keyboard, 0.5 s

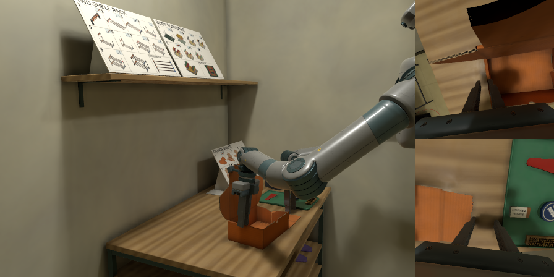R 398 578 1608, 4 100 5, 60 -6 80, 54. L 126 499 1249, -9 100 -4, 60 8 79, 23. Base. Camera 1412, 0 13 99, 100 2 0

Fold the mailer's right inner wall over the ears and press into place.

R> a1 r7 s1 j1 z2
